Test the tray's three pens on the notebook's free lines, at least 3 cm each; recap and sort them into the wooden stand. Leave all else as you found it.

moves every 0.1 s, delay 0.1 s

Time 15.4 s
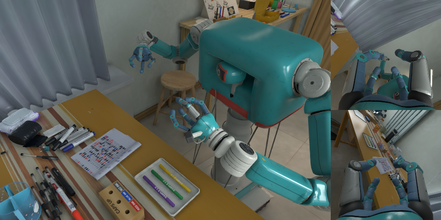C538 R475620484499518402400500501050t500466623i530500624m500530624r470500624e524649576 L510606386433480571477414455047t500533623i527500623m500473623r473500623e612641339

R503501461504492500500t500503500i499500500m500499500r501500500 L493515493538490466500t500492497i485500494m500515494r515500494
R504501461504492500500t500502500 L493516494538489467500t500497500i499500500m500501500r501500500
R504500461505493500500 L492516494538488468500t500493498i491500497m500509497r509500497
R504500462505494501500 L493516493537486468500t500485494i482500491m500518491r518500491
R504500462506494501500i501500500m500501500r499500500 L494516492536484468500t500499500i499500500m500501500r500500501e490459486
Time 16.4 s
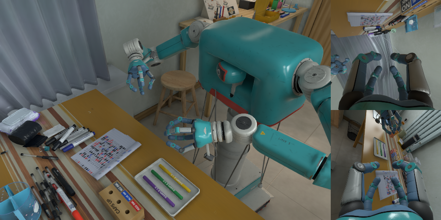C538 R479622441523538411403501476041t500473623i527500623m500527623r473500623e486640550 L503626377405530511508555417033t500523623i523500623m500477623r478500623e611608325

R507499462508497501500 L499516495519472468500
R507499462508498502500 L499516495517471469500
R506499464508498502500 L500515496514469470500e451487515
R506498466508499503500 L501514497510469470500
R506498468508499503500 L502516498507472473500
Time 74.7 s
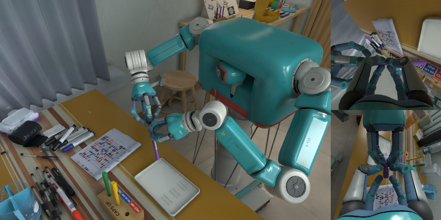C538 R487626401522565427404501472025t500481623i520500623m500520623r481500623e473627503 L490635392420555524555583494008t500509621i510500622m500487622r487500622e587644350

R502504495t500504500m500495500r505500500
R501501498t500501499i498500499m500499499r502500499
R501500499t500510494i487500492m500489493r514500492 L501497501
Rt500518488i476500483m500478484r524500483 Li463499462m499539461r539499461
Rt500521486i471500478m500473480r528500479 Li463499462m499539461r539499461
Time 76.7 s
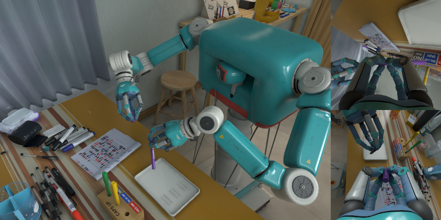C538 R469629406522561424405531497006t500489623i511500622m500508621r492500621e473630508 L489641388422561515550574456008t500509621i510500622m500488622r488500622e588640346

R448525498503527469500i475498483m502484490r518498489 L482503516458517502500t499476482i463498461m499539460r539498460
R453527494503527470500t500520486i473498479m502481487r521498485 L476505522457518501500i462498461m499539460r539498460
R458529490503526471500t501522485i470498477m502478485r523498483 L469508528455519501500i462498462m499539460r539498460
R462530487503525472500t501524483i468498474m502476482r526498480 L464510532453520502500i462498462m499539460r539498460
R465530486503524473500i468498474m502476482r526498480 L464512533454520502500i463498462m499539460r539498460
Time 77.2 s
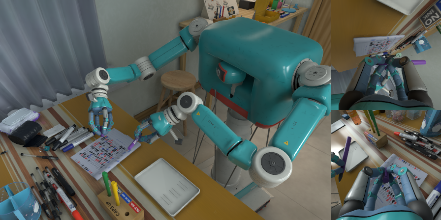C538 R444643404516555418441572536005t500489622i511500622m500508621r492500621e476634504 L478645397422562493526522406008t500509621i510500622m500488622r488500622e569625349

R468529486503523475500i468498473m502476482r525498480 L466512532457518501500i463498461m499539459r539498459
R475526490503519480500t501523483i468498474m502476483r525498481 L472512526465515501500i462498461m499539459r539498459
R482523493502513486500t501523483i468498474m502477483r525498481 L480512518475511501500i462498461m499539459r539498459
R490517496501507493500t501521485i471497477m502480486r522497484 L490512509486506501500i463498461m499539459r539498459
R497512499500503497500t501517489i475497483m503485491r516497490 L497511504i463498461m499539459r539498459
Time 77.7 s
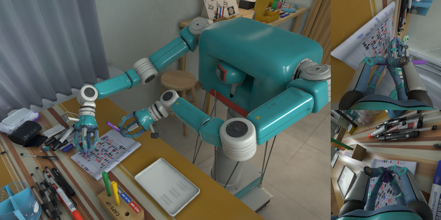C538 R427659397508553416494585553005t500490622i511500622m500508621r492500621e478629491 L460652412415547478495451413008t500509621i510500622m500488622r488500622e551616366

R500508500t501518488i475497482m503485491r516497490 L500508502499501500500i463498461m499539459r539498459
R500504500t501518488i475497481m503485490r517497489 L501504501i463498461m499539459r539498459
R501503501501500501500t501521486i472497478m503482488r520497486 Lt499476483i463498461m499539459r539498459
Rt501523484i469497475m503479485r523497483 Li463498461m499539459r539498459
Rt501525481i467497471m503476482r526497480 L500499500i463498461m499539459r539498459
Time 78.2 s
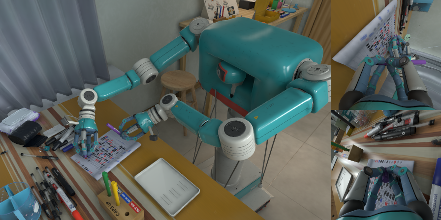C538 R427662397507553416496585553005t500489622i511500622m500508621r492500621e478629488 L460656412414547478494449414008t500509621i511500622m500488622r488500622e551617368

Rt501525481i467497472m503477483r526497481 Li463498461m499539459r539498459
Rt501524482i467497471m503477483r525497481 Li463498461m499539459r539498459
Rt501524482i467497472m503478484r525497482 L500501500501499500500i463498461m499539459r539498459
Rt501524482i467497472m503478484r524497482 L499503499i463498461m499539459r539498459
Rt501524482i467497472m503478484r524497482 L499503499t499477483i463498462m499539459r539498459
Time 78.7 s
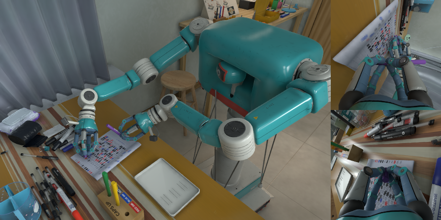C538 R427662397507553416496585553005t500489622i511500622m500508621r492500621e478629489 L460656412415547478495449414008t500509621i511500622m500488622r488500622e551618368

Rt501524481i467497471m503478484r524496481 L499502499t499477483i463498462m499539459r539498459
Rt501525481i467497471m503478484r524496482 L500502500500499500500t499477483i463498462m499539459r539498459
Rt501525481i467497471m503478484r524496482 L500502500i463498462m499539459r539498459
Rt501525481i466497469m503477483r525496481 L500502500i463498462m499539459r539498459
Rt501525480i465497468m503477483r525496480 L500502500i463498462m499539459r539498459
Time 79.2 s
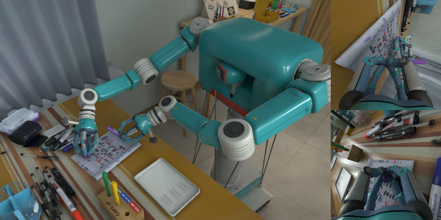C538 R427662397507553416496585553005t500489622i511500622m500508621r492500621e478629489 L460658412415547477496450414008t500509621i511500622m500488622r488500622e551619369

Rt501525481i466497469m503477484r525496481 L501503500t499477483i463498461m499539458r539498458
R500499500t501526480i466497469m503477483r525496481 L500499500t499477483i463498462m499539459r539498458
Rt501526480i466497469m503477483r525496481 Lt499477483i463498462m499539459r539498457
Rt501526480i466497469m503477483r525496481 Li463498462m499539459r539498459
Rt501526480i466497469m503477483r525496481 Lt499477484i463498462m499539459r539498459
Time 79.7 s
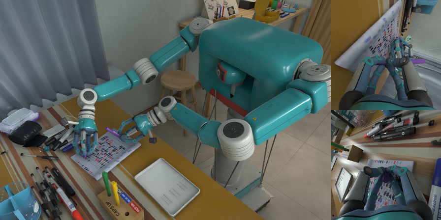C538 R427662396507553416496585553005t500490622i511500622m500508621r492500621e478629488 L459658411415547477496450414008t500509621i510500622m500488622r488500622e551619369

Rt501526480i466497469m503477483r525496481 Lt499477484i463498462m499539459r539498458
Rt501526480i466496469m504477483r525496481 Lt499477484i463498462m499539459r539498458
Rt501526480i466496469m504478484r525496482 Lt499477484i463498462m499539459r539498458
R501501501t501526480i466496469m504478484r524496482 L501499501t499477484i463498462m499539459r539498458
R501503501t501525480i466496469m504478484r524496482 L500500501t499477484i463498462m499539459r539498458
R501504501t501525480i466496469m504478484r524495482 L497500503t499477484i463498462m499539459r539498458
Rt501526480i466496469m504479484r524495482 L494500505t499477484i463498462m499539459r539498458
Rt501526480i466496469m504479485r524495482 L492500508t499477484i463498462m499539459r539498458
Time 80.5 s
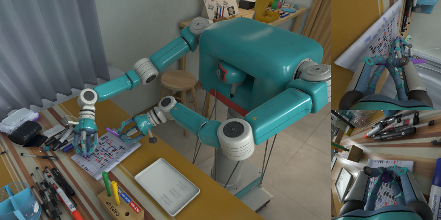C538 R427662396507553416495585553005t500489622i511500622m500508621r492500621e478628488 L459659412415547477496450414008t500509621i510500622m500488622r488500622e551619370

Rt501526480i465496468m504478485r524495482 L491500509t499477484i463498463m499539459r539498458
Rt501526480i466496469m504479485r524495482 L490500509t499477484i463498463m499539459r539498457
Rt501526480i466496469m504479485r524495482 L489500509t499477484i463498463m499539459r540498457
Rt501526480i466496469m504479485r524495483 L489500509t499477484i463498463m499539459r539498457
Rt501526480i466496469m504479485r524495483 L490500509t499477484i463498463m499539459r539498457
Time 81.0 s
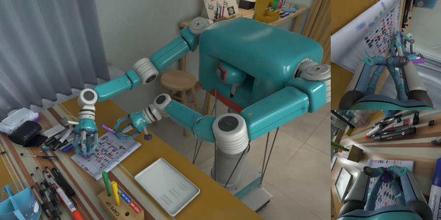C538 R427662396507553416495585553005t500489622i511500622m500508621r492500621e478628488 L454659416415547477496449414008t500509621i510500622m500488622r488500622e548619376

Rt501526480i466496469m504479485r524495483 L492500508t499477484i463498463m499539459r539498457
Rt501526480i466496469m504479486r524495483 L493500506t499477484i463498463m499539459r539498457
Rt501526480i466496469m504480486r523495483 L496500504t499477484i463498463m499539459r539498457
Rt501526480i466496469m504480486r523495483 Lt499477484i463497463m499539459r539498457
Rt501526480i466496469m504480486r523494483 Lt499477484i463497463m498539459r539498457
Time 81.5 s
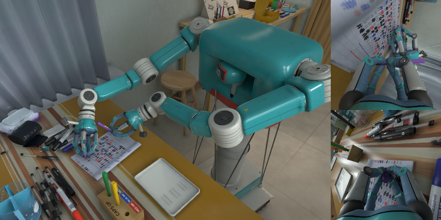C538 R427662396507553416495585553005t500489622i511500622m500508621r492500621e478628488 L450658419415547477496450414008t500509621i510500622m500488622r488500622e546619382

Rt501526480i466496469m505480486r523494484 Li463497463m498539459r539498457
R501503501t501526480i466496469m505480486r523494484 Li463497463m498539459r539498457
R501500501t501526480i466495469m505480486r523494484 L500497501i463497463m498539459r539498457
R502496501t501526480i466495469m505480487r523494484 L501493500501500500500t499478485i463497463m498539459r539498457
R505488502500497503500t501526480i466495469m505480487r523494484 L506487495505498500500t499478484i463497462m498539458r539498457
R510479504499494508500t501524482i468495472m505482489r520494486 L514482489512495500500t499478484i463497462m498539458r539498457
R518473508498488514500t501519487i474494480m505489494r513493493 L526480479523489500500t499478485i463497463m498539459r539498457
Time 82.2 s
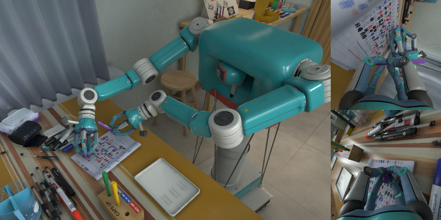C538 R428660397508554416493584553005t500490622i511500622m500509622r492500622e478629490 L451656419415548477497453412008t500509621i510500622m500488622r488500622e546618379

R527471511497482520500t501517488i475495481m505486492r514494492 L536480470532485499500t499478485i463497463m498539459r539498457
R532470512497479524500t501519485i471495476m505482488r516494490 L544481463539482499500t499478485i463497463m498539459r539498457
R535470513497478525500t501518486i472496478m505480487r518495489 L548482461542480499500t499478485i463497463m498539459r539498457e543522454
R537469512497476527500t501520484i470496474m504476483r522495485 L546484462543480499500t499478485i463497463m498539458r539498457
R540469510497475528500t501523481i467497469m504471479r527496480 L542485466543480499500t499478485i463497463m498539458r539498457
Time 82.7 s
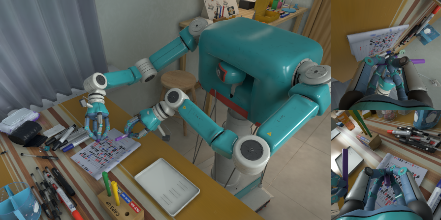C538 R442645402514554417447575540006t500493620i509500620m500513623r490500623e477635502 L471647402422561488524511404008t500509621i510500622m500488622r488500622e562625357

R546471507497474529500t501524480i466497467m504469476r529496477 L535489472542481499500t499478485i463497463m498539458r539498457
R552472505497473529500t501523481i466497467m504468475r529496477 L527492478540482499500t499478485i463497463m498539458r539498457
R555472502497473530500t501520485i470497474m504471479r526496481 L520494484538482499500t499478485i463497463m498539458r539498457
R556473500497474530500t501519486i470497475m504471479r525496482 L515494488536483499500t499478485i463497463m498539458r539498457
R549479498497477525500t501515489i475496481m504477485r519496488 L511494493531486500500t499478485i463497463m498539458r539498456
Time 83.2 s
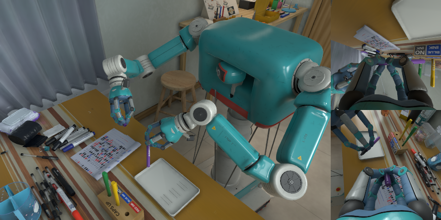C538 R468630405521560423405532500005t500494620i509500620m500513623r491500622e474633508 L488642389424564510553570452008t500509621i510500622m500488622r488500622e583640348

R538485497498482519500t501517488i474497480m504477485r519496488 L508494497524489500500t499478485i463497463m498539458r539498456
R523493497499489512500t501517488i473497478m504477484r519496487 L505495500514493500500t499478485i463497463m498539458r539498456
R511497497499496505500t501516488i473497479m504476484r519496487 L502496501506497500500t499478485i463497463m498539458r539498456
R504499498500499501500t501516488i473497479m504476484r520496487 L500497502t499478485i463497463m498539458r539498456
R502499499500499500500t501516489i474497480m504476484r520497487 Lt499478485i463497463m498539458r539498456
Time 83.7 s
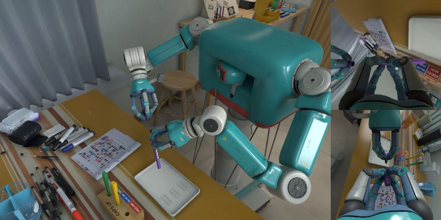C538 R485625404521565427404501473006t500493620i509500621m500513623r490500622e473629504 L491639387422559519559581492008t500509621i510500622m500488622r488500622e589647352

Rt501516489i474497480m504476483r520497487 L501498501500500500500t499478485i463497463m498539458r539498456
Rt501516489i474497480m504475483r520497487 Lt499479486i463497463m498539458r539498456
Rt501516489i474497480m504475483r520497487 Lt499479486i463497463m498539458r539498456
Rt501516490i474497481m504475483r520497487 Lt499479486i463497463m498539458r539498456
R501498500500501501500t501515490i475498481m504475483r520497487 Lt499479486i463497463m498539458r539498456
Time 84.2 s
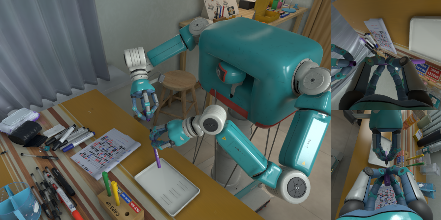C538 R486625404522565427404501472006t500493620i509500621m500512623r490500622e473628503 L491639387422559520559581492008t500510621i510500622m500488622r488500622e588647352

R502499499501503504500t501515490i475498481m504475483r520497487e498495500 L500497502t499479486i463497463m498539458r539498456
R504500497503506506500t501515490i475498482m504476483r519497487 L500496503t499479486i463497463m498539458r539498456
R504500497503508508500t501514490i476498482m504476483r519498487 L500495504t499479486i463497463m498539458r539498456
R504501497503508508500t501514491i476498483m504476484r519498488 L500495504t499479486i463497463m498539458r539498456
R503501497502505505500t501514491i476498483m504476483r519498488 L500495505t499479486i463497463m498539458r539498456
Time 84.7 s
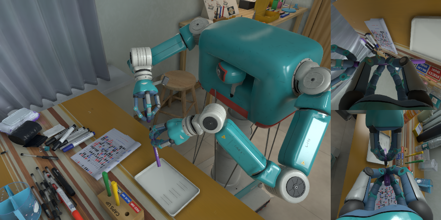C538 R486625403513568428403496478006t500493621i509500621m500512623r490500622e472626502 L491639388422559520559581492008t500510621i510500622m500488622r488500622e587646352

R503502496501502502500t501514491i476498483m504476483r519498488 L500496505t499479486i463497463m498539458r539498456
R502502497t501514491i477498483m504476483r519498488 L500496504t499479486i463497463m498539458r539498456
R502502497t501513491i477498484m504476483r519498488 L500495504t499479486i463497463m498539458r539498456
R502502497t501513491i477498484m504476483r519498488 L500495504t499479486i463497463m498539458r539498456
R502502497t501513491i477499484m504476483r519499488 L500495504t499479486i463497463m498539458r539498455
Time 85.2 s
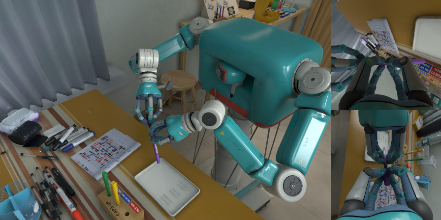C538 R487627400504571429402490484006t500493621i509500621m500512623r490500622e473625499 L491636390422559520559581492008t500510621i510500622m500488622r488500622e585646353

R501502497t501513492i477499485m504476483r519499488 L499495504t499479486i463497463m498539458r539498455
R501502497t501513491i477499484m504475482r519499487 L499495505t499479486i463497463m498539458r539498455
R502502497t501513491i477499484m504475482r520499487 L500495505t499479486i463497463m498539458r539498455
R502502497t501513492i477499484m504475482r519499487 L500495504t499479486i463497463m498539458r539498455
R503503496t501515490i474499481m504472479r523499484 L500494505t499479486i463497463m498539457r539498455
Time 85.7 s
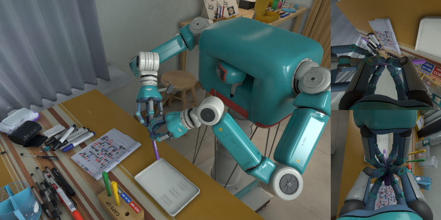C538 R488629399504571429402490484006t500493621i509500621m500512623r490500622e473626498 L490635392422559519559580492008t500510621i510500622m500488622r488500622e583645353

R503504495t501518488i471499477m503468474r527499480 L500493507t499479486i463497463m498539457r539498455
R503505494t501520485i468500473m503466470r530500476 L499492509t499479487i463497464m498539458r539498455
R504506494t501520485m503466469 L499490510t499479487i463497464m498539458r539498455
R505507493i470500475m500467472r532500472 L499489512t500472476i463500462m500538463r538500462
R501498501500500500500t500520485i469500474 L501499500500500500500
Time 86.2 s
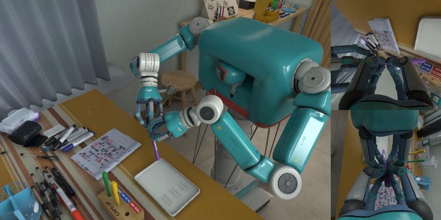C538 R488629398504570429402489484005t500493620i509500620m500512622r491500622e474626498 L490635392422561518560579493009t500510622i511500622m500488622r488500622e582644354

Rt500521484m500466471r533500471 L502499501500501502500
R502500499 L501499501500501501500
L501498501
R501499500
Ri468500472r532500471
